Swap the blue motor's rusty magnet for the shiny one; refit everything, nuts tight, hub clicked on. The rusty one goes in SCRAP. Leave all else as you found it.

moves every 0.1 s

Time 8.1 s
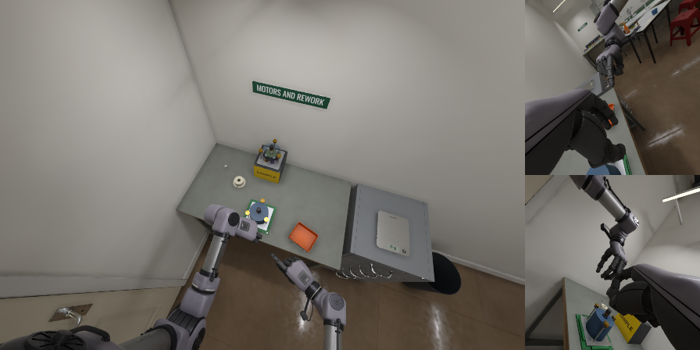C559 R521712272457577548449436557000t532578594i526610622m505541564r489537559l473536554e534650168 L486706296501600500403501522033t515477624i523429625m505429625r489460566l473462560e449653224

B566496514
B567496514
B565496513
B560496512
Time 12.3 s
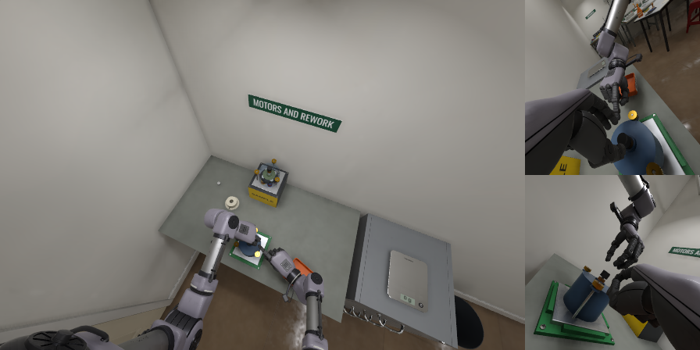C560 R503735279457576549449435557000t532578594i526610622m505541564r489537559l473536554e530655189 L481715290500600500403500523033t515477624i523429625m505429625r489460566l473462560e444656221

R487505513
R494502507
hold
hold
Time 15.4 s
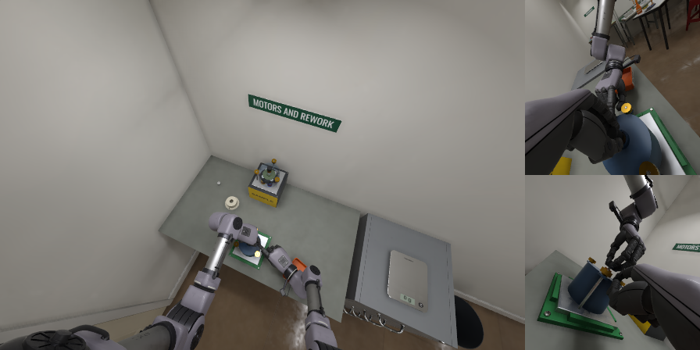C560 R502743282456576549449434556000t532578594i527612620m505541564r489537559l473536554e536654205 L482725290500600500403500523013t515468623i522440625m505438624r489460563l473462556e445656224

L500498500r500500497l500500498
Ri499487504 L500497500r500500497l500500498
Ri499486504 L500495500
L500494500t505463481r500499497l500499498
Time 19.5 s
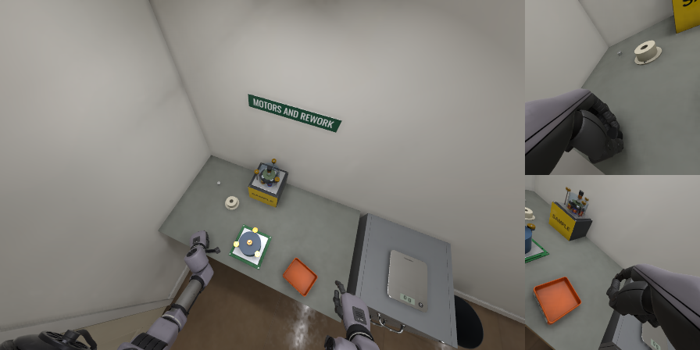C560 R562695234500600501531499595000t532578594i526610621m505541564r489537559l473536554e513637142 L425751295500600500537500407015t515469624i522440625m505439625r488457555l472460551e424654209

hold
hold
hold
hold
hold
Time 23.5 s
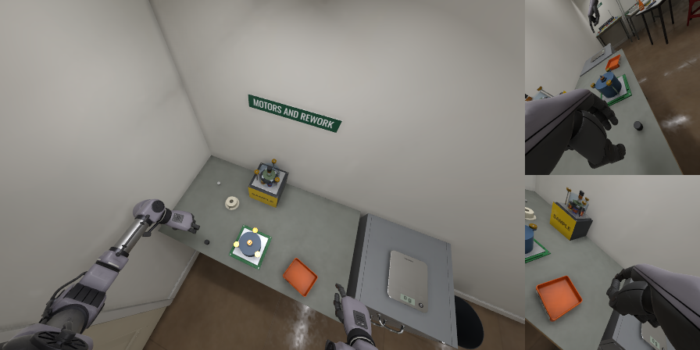C560 R562694232500600500531500595000t532578594i526610621m505541564r489537559l473536554e513636141 L411720303501600501401501516033t515477624i523430625m505429625r489460566l473462559e384639237

L497501501499503501500
hold
hold
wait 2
L499500499
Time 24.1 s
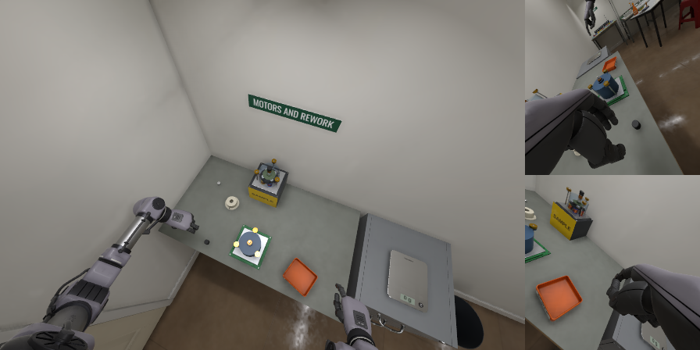C560 R562694232500600500531500595000t532578594i526610621m505541564r489537559l473536554e513636141 L411720304500600500402500519033t515477624i523430625m505430625r489460566l473462559e385639238

hold
hold
hold
B499500499
B497501494
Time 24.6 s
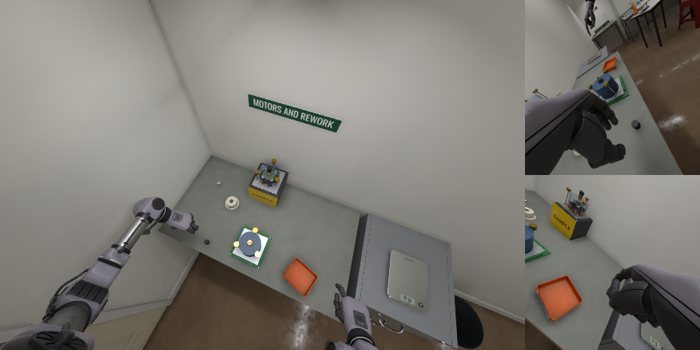C560 R562694231500600500531500595000t532578594i526610621m505541564r489537559l473536554e513636140 L410720303500600500402500519033t515477624i523430625m505430625r489460566l473462559e385639238

B495502485
B491504474
B488506465
B485507456
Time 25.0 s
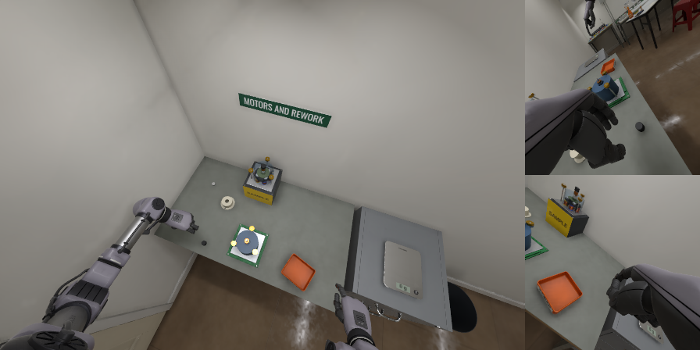C560 R568693228500600500532500595000t532578594i526610621m505541564r489537559l473536554e518636137 L417719301500600500402500519033t515477624i523430625m505429625r489460566l473462559e391638236

B483509448
B480510440
B477511433
B476512427
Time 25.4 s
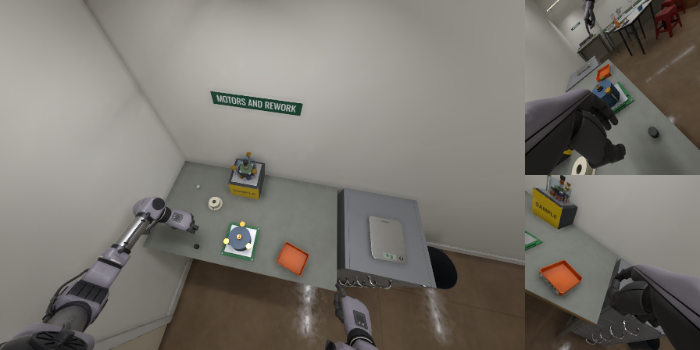C560 R567690227500600500534500594000t532578594i526610621m505541564r489537559l473536554e516632137 L417716303500600500402500521033t515477624i523430625m505430625r489460566l473462559e391635238

B474514421
B473514418
L499500500 B473514417
B472515415
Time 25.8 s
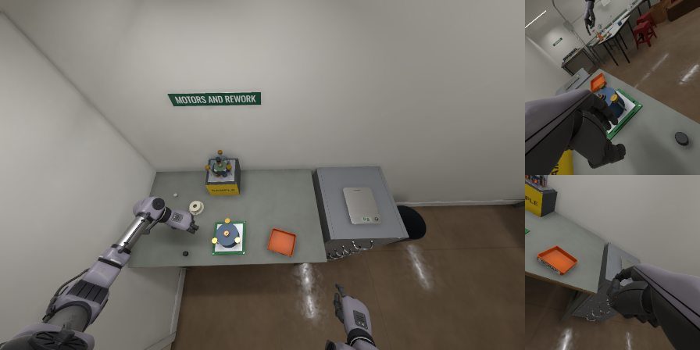C560 R569696227500600500535500594000t532578594i526610621m505541564r489537559l473536554e517638138 L421722304500600500403500522033t515477624i523430625m505430625r489460566l473462559e393640240

B472515414
B472515416
B473514417
B474513423
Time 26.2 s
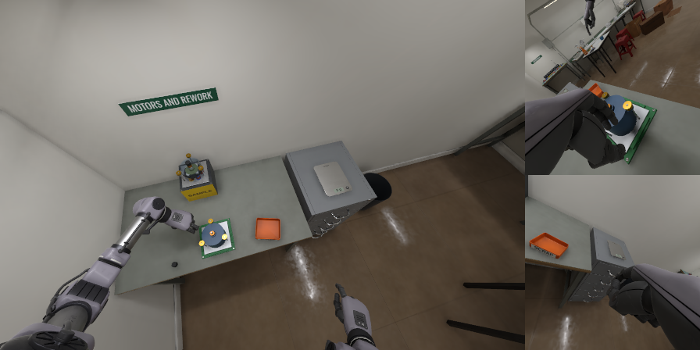C560 R562694227500600500535500594000t532578594i526610621m505541564r489537559l473536554e510636138 L413720304500600500403500522033t515477624i523430625m505430625r489460566l473462559e386638240

B476513426
B478512433
B480510440
B482508447
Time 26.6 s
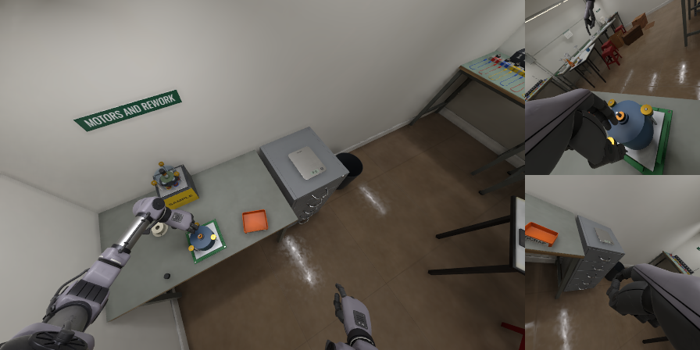C560 R564692229500600500533500594000t532578594i526610621m505541564r489537559l473536554e513635139 L414718304500600500402500521033t515477624i523430625m505430625r489460566l473462559e388637240

B485507455
B488506464
B492504474
B495502484
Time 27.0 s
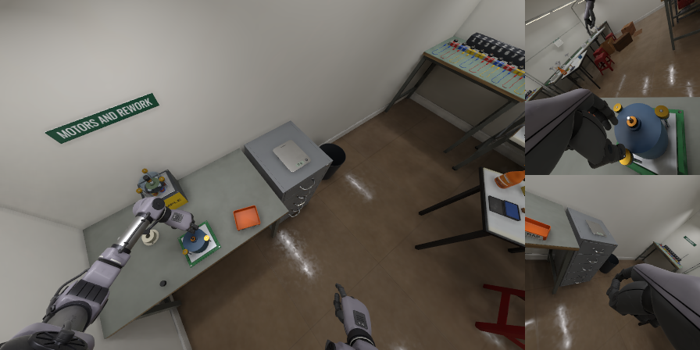C560 R562692234500600500532500595000t532578594i526610621m505541564r489537559l473536554e513634143 L411718307500600500402500519033t515477624i523430625m505430625r489460566l473462559e386637242

hold
hold
hold
hold
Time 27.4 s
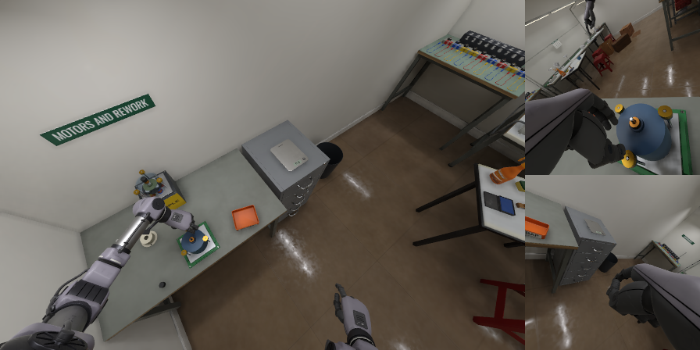C561 R563696229500600500531500595000t532578594i526610621m505541564r489537559l473536554e514638138 L411722301500600500402500519033t515477624i523430625m505430625r489460566l473462559e386641236

hold
L498501501500508500500
L497502502500518500500
L495503504500530500500
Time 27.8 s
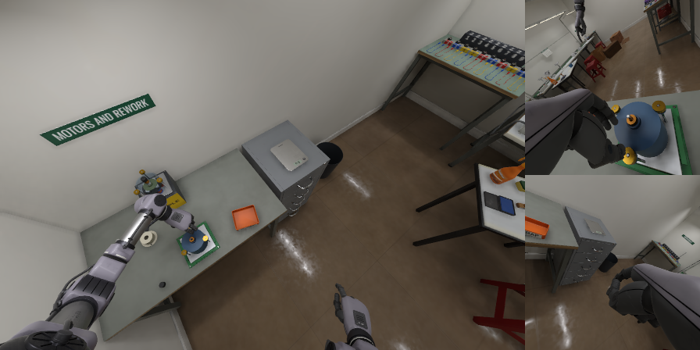C561 R563696229500600500531500595000t532578594i526610621m505541564r489537559l473536554e513638138 L410723301500600500406500535033t515477624i523430625m505429625r489460566l473462559e388642239

L494504504500538500500
L493504505500543500500
L492504505500545501500
L492504504499544501500
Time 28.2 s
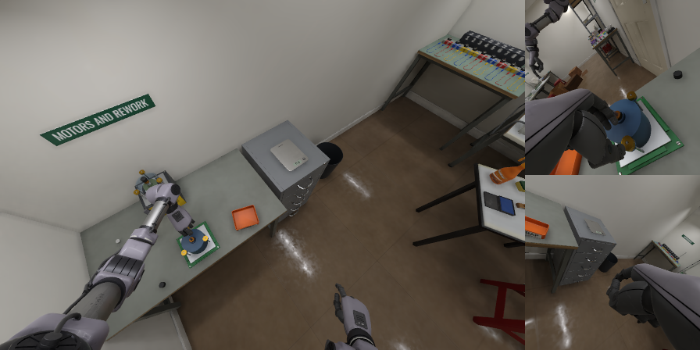C561 R563696229500600500531500595000t532578594i526610621m505541564r489537559l473536554e513638138 L407725303501600501443500582033t515477624i523430625m505430625r489460566l473462559e402645251

L493504504499542501500
L495503503499533501500
L497502502500523501500
L498501501500512501500
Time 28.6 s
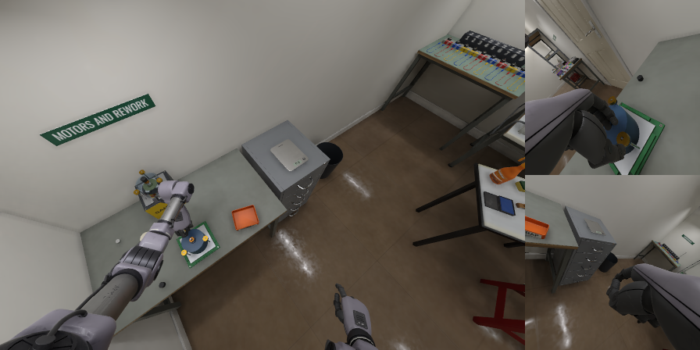C561 R563696228500600500531500595000t532578594i526610621m505541564r489537559l473536554e513638138 L405726304501600500482500598033t515477624i523430625m505429625r489460566l473462559e413647257

hold
hold
hold
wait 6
L500500501
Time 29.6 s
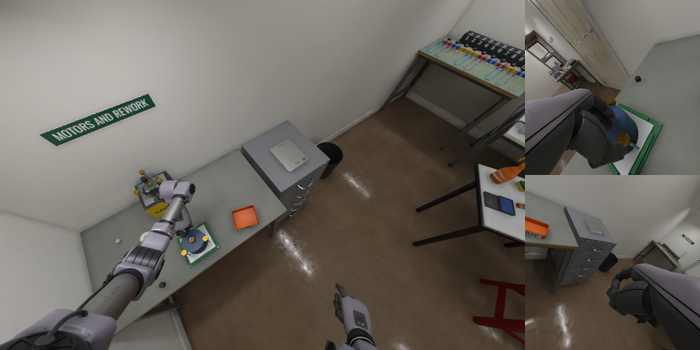C561 R563696228500600500531500595000t532578594i526610621m505541564r489537559l473536554e514638138 L405726304500600500483500599033t515477624i523430625m505429625r489460566l473462559e414647258

hold
hold
hold
L499507499t500499500m500501500
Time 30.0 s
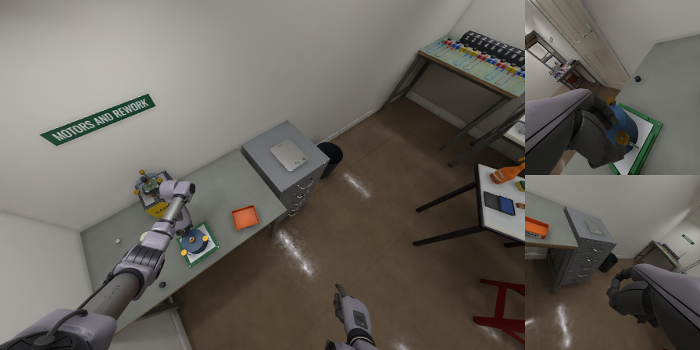C561 R563696228500600500531500595000t532578594i526610621m505541564r489537559l473536554e514638138 L405726305500600500483500599032t515477624i523430625m505430625r489460566l473462559e415647258

L499513499t500497500
L500515499t501491499i500503500m500504499r500500498l500500499
L500512500t500501500i500499500m500500501r500500501l500500501
L499507500t500502500i500500501m500499500r500500501l500500501
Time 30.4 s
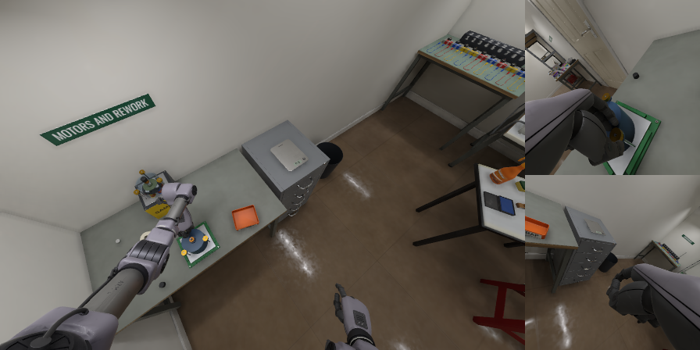C561 R563696229500600500531500595000t532578594i526610621m505541564r489537559l473536554e513638138 L405731304500600500483500599028t515474624i523430625m505431625r489460566l473462559e417645261

hold
L500500500i500501500
hold
Li500503499m500501500
Lt500496500i500505500m500504500
hold
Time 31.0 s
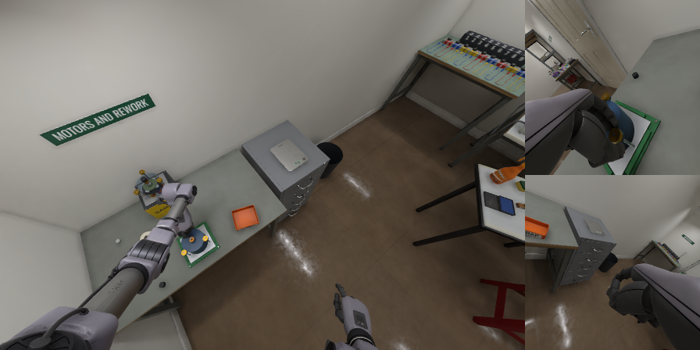C561 R563696228500600500531500595000t532578594i526610621m505541564r489537559l473536554e513638138 L404732304500600500483500599027t515475624i522433625m505432625r489460566l473462560e418645262

L500500500500499500500i500504500m500504500
L500500500500497500500t500497500i500505500m500504500
L500500500500494500500t500497500i500501500m500504500
L500500500500489500500t500502500m500504500
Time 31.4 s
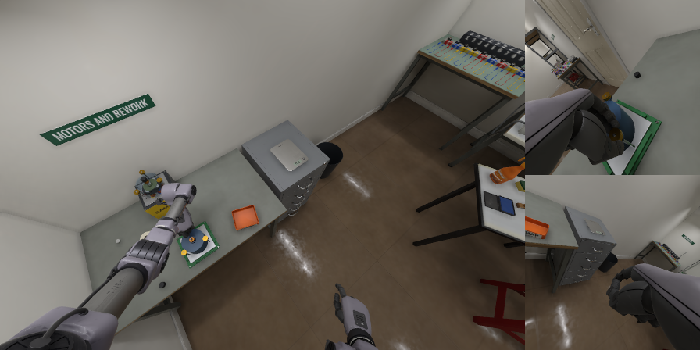C561 R563696228500600500531500595000t532578594i526610621m505541564r489537559l473536554e514638138 L404732304500600500479500598020t515472624i522436626m505436625r489460566l473462560e417645262

L500500500500479500500t500497499i500503499m500501499l500500499
L500500500500468500500t501491497i499507498m500503498r500500498l500500498
L499500500501457500500t501487497i499508498m500505498r500500497l500500497
L500500500501451500500t501487497m500507498r500500497
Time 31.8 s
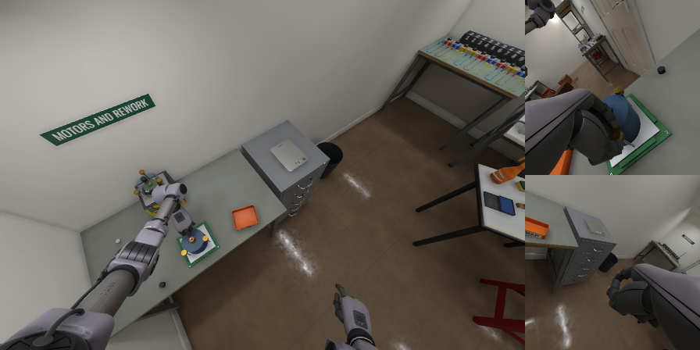C561 R563696228500600500531500595000t532578594i526610621m505541564r489537559l473536554e514638138 L405732304500600500447500585018t515470623i522438625m505437625r489460565l473462558e409644259

L500499500500447500500t502487496i499509497m500508497r500500497l500500498
L500499500500445499500t502486496r500500497l500500498
L500500500501446499500r500500497l500500498
L500500500501444499500r500500497l500500498
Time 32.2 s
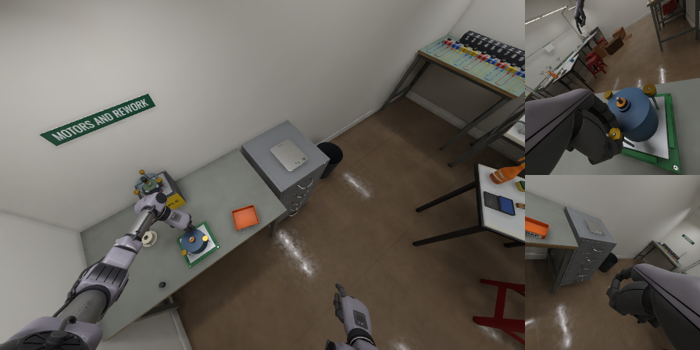C561 R563696228500600500531500595000t532578594i526610621m505541564r489537559l473536554e514638138 L405732304499600499401499517017t515469624i522438625m505437625r489460560l473462555e392643244

L500500500501445499500r500499497l500499498
L500500500501446500500
L500500500501448500500r500499498l500499498
L500500500501451500500
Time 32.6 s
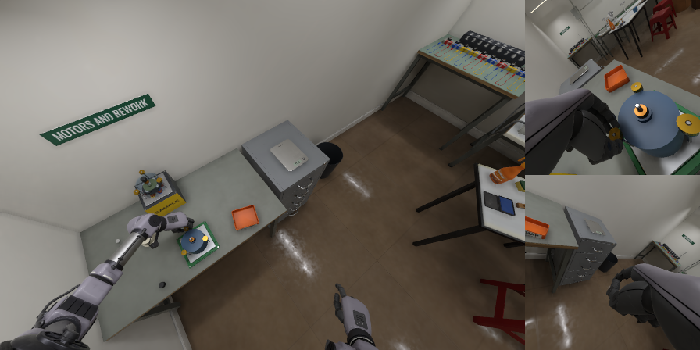C561 R563696228500600500531500595000t532578594i526610621m505541564r489537559l473536554e514638138 L405732304499600498417499444017t514469624i522438625m505437625r488458557l473461553e383640225

L500500501501453500500
L500500501502456501500t503486496r500499499l500499499
L500500501502458501500
L500499501501458501500
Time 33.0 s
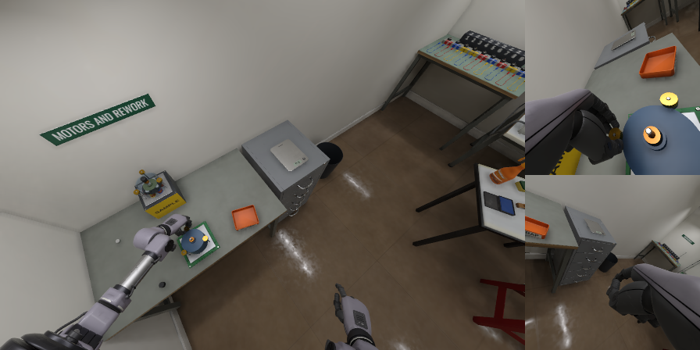C561 R563696228500600500531500595000t532578594i526610621m505541564r489537559l473536554e513638138 L405732304500600499460499408017t515470624i522438625m505438625r488458556l472460552e390645211

L500500501501459501500
L501500501501456501500
L500500501501451501500
L500500501501446501500
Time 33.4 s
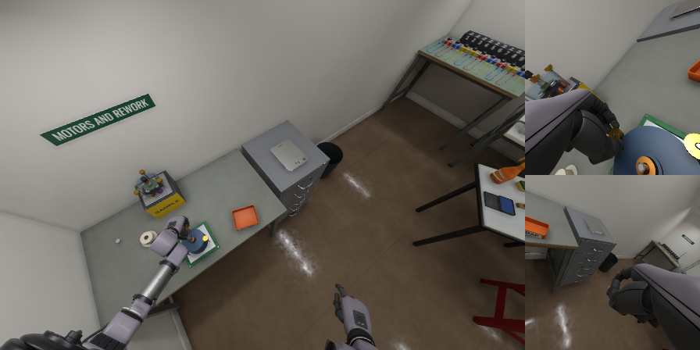C561 R563696228500600500531500595000t532578594i526610621m505541564r489537559l473536554e513638138 L405732304501600499520499402017t515470624i522438625m505438624r488457556l472460551e403651207

L500500501501445501500
L500500501500445500500
L500500501500444500500
L499500501499444501500
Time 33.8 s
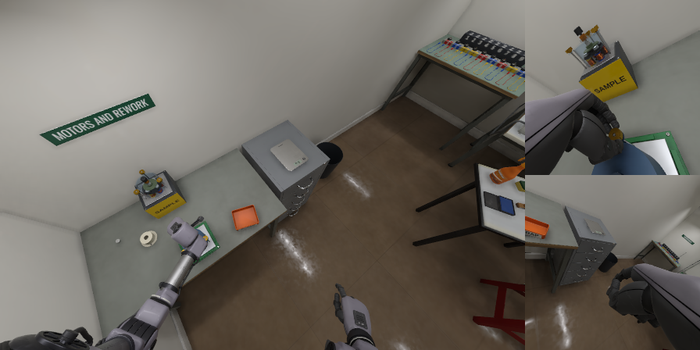C561 R563696228500600500531500595000t532578594i526610621m505541564r489537559l473536554e513638138 L405732305501600501588499453017t515470624i522438625m505438624r488457556l472460551e418656216

L499500501499445501500
L500500501499446500500
L499500500499445500500
L499500500499444500500
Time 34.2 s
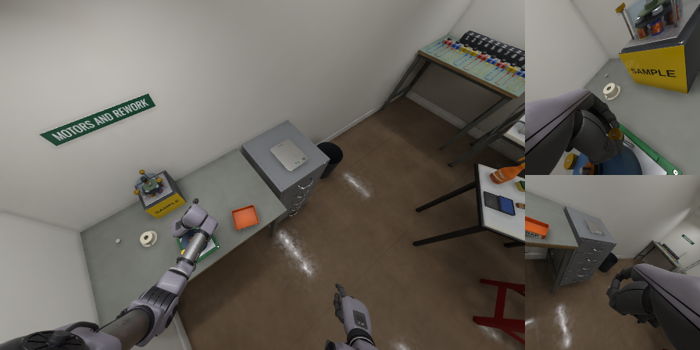C561 R563696228500600500531500595000t532578594i526610621m505541564r489537559l473536554e513638138 L405732305500600501596499528017t515470624i522439625m505438624r488457556l472460551e426656234

L499500500499444500500
L500499500499451499500
L500499500499461499500
L500500500499474499500
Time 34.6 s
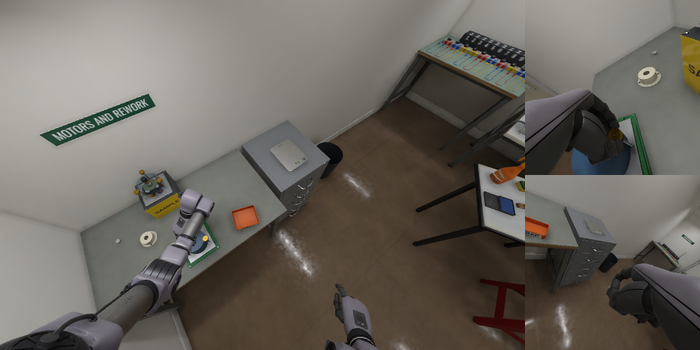C561 R562696228500600500531500595000t532578594i526610621m505541564r489537559l473536554e514638138 L405732305500600501557499582017t515470624i522438625m505438625r488457556l472460551e426652250

hold
hold
Lt502487496i499507498m500505498
Lt502490498i500505499m500503499
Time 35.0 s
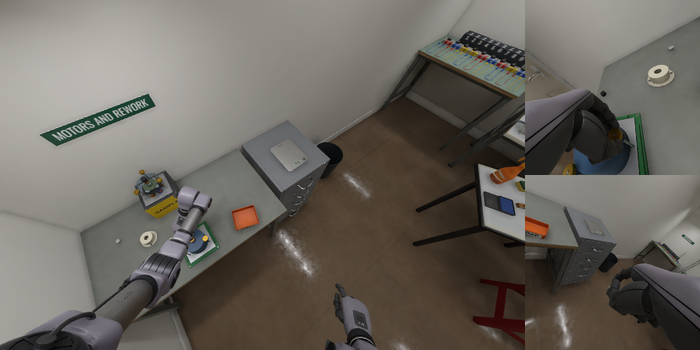C561 R563696228500600500531500595000t532578594i526610621m505541564r489537559l473536554e514638138 L405732305500600500548500588017t515470624i522438625m505437625r488457556l472460551e425651253

L500500501500502500500t501495499i500503500m500502500
L500500500500507500500t501500500i500501500m500501500
L500500500500516500500t500501500i500500499m500500499
L500500501500526500500i500500499m500500499
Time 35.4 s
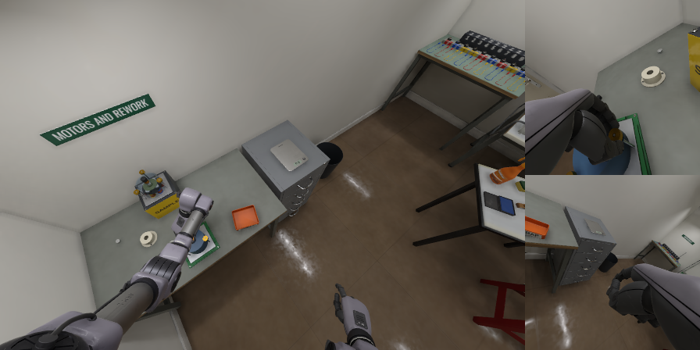C561 R563696228500600500531500595000t532578594i526610621m505541564r489537559l473536554e513638138 L404731305500600500561500579020t515471624i522437625m505436625r488457556l472460551e426652251

L501501501500538500500t500501500i500499500m500499500
L501501500500549500500i500499500m500499500
L501501499500556500500t500505500i500496500m500496500
L501500499501558500500t500504500
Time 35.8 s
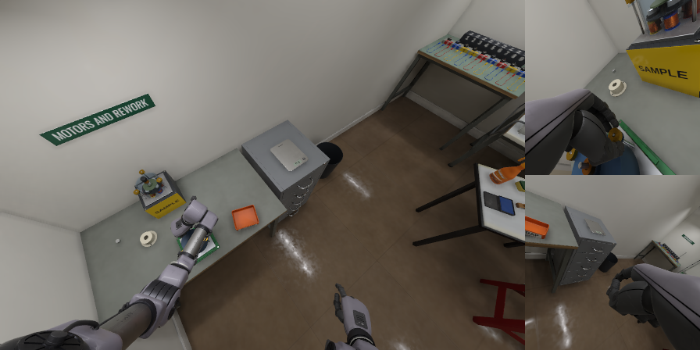C561 R563696228500600500531500595000t532578594i526610621m505541564r489537559l473536554e513638138 L405732305501600499598500522026t515474624i522434625m505433625r488457556l472460551e426656236

L501500500501558500500i500496500m500497500r500501502l500501502
L501500499501559500500r500501505l500501504
L500500499501558500500i500498500m500499500r500501505l501502505
L500500499501559500500r500501506l500501505
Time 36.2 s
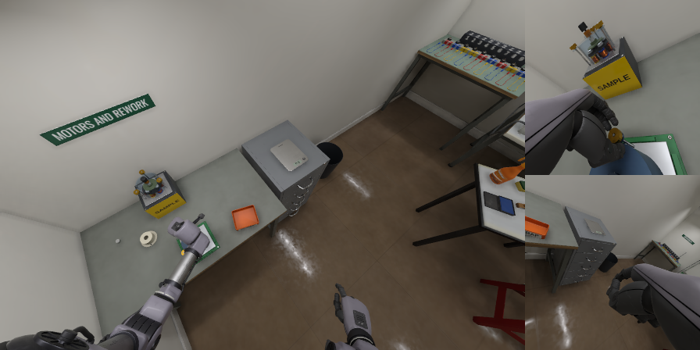C561 R563696228500600500531500595000t532578594i526610621m505541564r489537559l473536554e514638138 L405732305500600499582500443030t515476624i522431625m505431625r488459561l473462556e418656216

L500500499501559500500r500501505l500501504
L500500499500558499500r500501504
L500499499500555499500
L499499500501549499500
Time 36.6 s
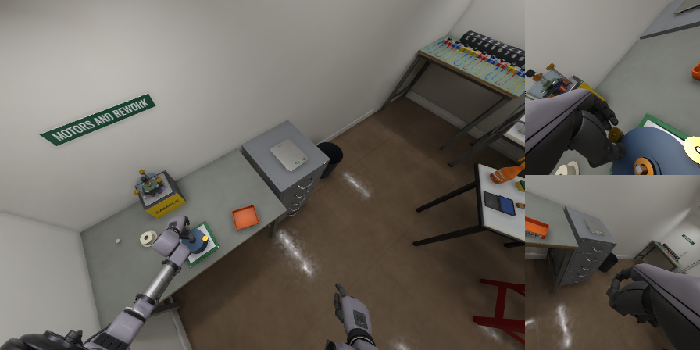C561 R562696228500600500531500595000t532578594i526610621m505541564r489537559l473536554e514638138 L405732304499600499516499401030t515476624i523430625m505431625r489460566l473463559e403651207

L499499500501544498500
L499500500500543498500
L499500500500542499500
L500500500500542499500
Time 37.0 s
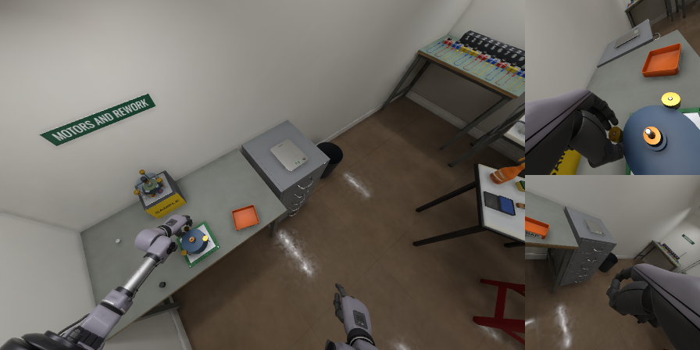C561 R563696228500600500531500595000t532578594i526610621m505541564r489537559l473536554e514638138 L405732304499600500457500410030t515476624i523430625m505431625r489460566l473463559e390645211

L500499500499543499500
L500499500499544499500
L500498501499546499500
L501498501499552498500
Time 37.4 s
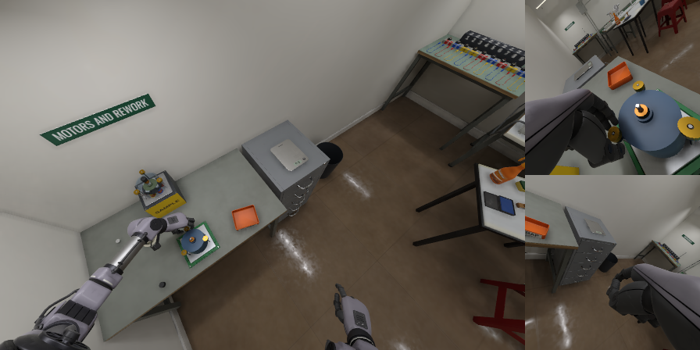C561 R563696228500600500531500595000t532578594i526610621m505541564r489537559l473536554e514638138 L405732304498600500416498446030t515476624i523430625m505431625r489460566l473463559e383640225

L500498501499556498500
L500499501499557499500
L500499501499558500500
L501499501498558500500
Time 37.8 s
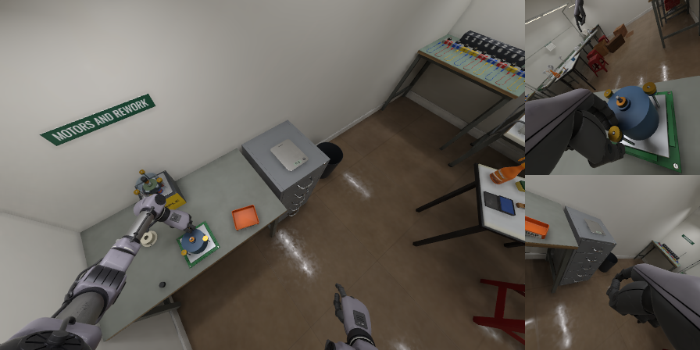C561 R563696229500600500531500595000t532578594i526610621m505541564r489537559l473536554e513638138 L404732304499600502406499534030t515476624i523430625m505431625r489460566l473463559e393643245

L501499500498557500500
L501499500498558500500
L501498500498553501500
L501498501498542501500
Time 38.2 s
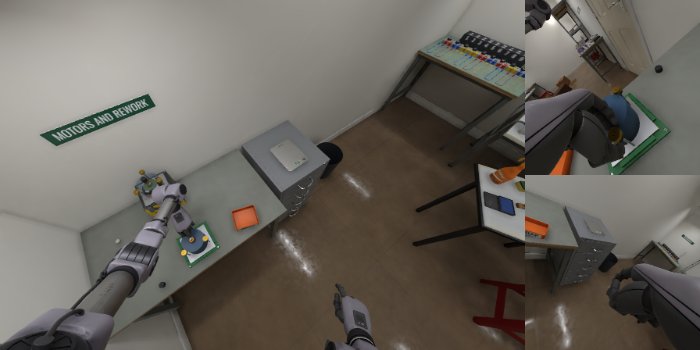C561 R563696229500600500531500595000t532578594i526610621m505541564r489537559l473536554e513638138 L404732304500600501457499590030t515476624i523430625m505431625r489460566l473463559e411644260

L501499500499528501500
L500500500499514501500
hold
hold
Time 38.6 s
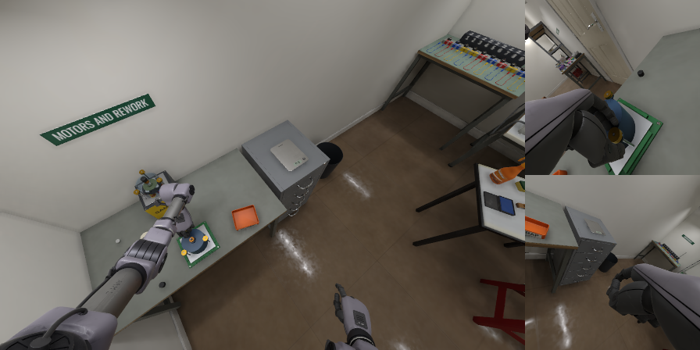C561 R563696229500600500531500595000t532578594i526610621m505541564r489537559l473536554e513638138 L404732305500600500474500597030t515476624i523430625m505431625r489460566l473463559e416645262

Lm500501500
L500500499500499500500t500496500i500504500m500504500
L500500500500498500500
L500500500500497500500t500496500i500504500m500504500
L500499500500494500500t500497500i500504500m500504500
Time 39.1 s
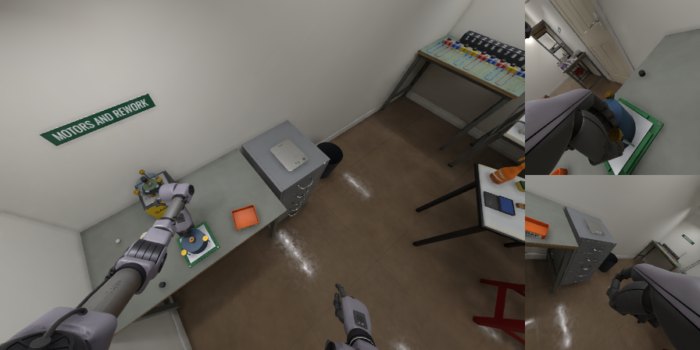C561 R563696228500600500531500595000t532578594i526610621m505541564r489537559l473536554e514638138 L404732304500600500472500596024t515473624i522434625m505434625r489460566l473463559e416645262

L500500500500489500500t500497500i500504500m500504500
L500500500500478500500t500496500i500505500m500502500
L500500500500466500500t501497499i500501499
L499500499500454500500t501491497i500504498m500504498r500500498l500500499
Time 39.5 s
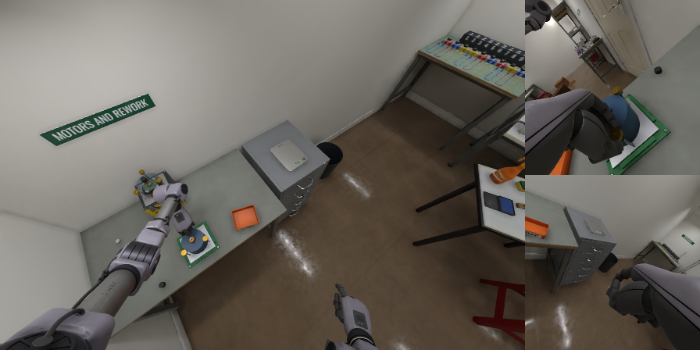C561 R563696229500600500531500595000t532578594i526610621m505541564r489537559l473536554e514638138 L405732304499600500445500583020t514471624i522436626m505436626r489460566l473463559e410644260

L500500499501446499500t502485496i499507498m500507497r500500497l500500497
L500500499501442499500t502484495m500508496r500500497
L500499500501443499500i499508498m500509497r500500497l500500498
L501499500500443499500r500500497l500500498
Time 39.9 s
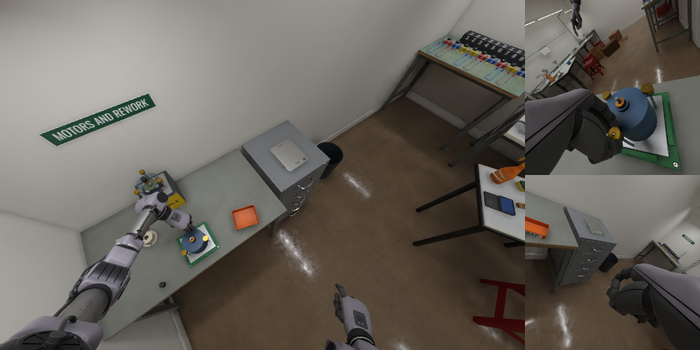C561 R563696229500600500531500595000t532578594i526610621m505541564r489537559l473536554e514638138 L405732304499600500402499521017t515469624i522437625m505437625r489460562l473463556e393643244

L501499500501442499500r500500497l500500498
L501500500501443499500r500499497l500500498
L501500500501445500500
L500500500501449500500r500499498l500499498
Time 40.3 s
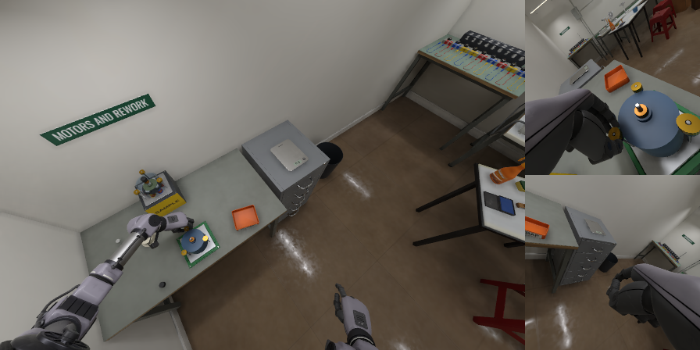C561 R563696229500600500531500595000t532578594i526610621m505541564r489537559l473536554e514638138 L405732304499600498417498444017t515469624i522437625m505437625r488459558l473463554e383640225

L500500500502453500500
L500500501502456500500r500499498l500499498
L501500501501457501500
L501499501501459501500
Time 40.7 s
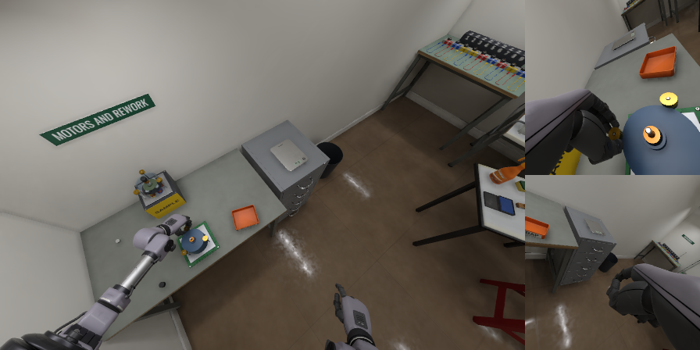C561 R563696228500600500531500595000t532578594i526610621m505541564r489537559l473536554e513638138 L405732304500600499467499405017t515469624i522437625m505437625r488458556l473461552e390645211

L501499501501458501500r500499499l500499499
L500500501501454501500
L500500501501452501500
L500500501501449501500
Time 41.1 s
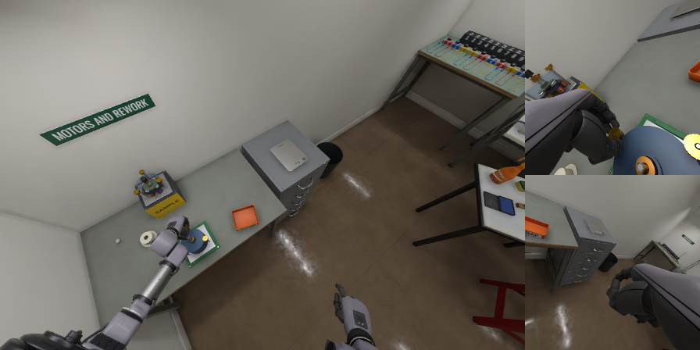C561 R563696228500600500531500595000t532578594i526610621m505541564r489537559l473536554e513638138 L405732304501600499529499404017t515470624i522437625m505437625r488457555l472460551e403651207

L500500501500444501500
L500499502500442501500
L499500502500441501500
L499500501500442501500
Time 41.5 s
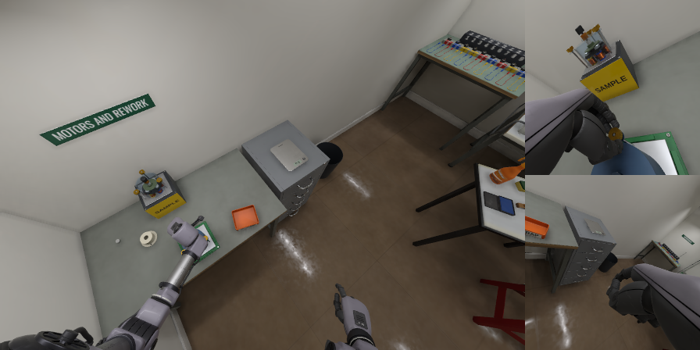C561 R563696228500600500531500595000t532578594i526610621m505541564r489537559l473536554e513638138 L405732305501600500590499455017t514470624i522438625m505437625r488457555l472460551e419656216

L499499501499443501500
L499500501499443500500
L499500501499441500500
L499499500499442500500
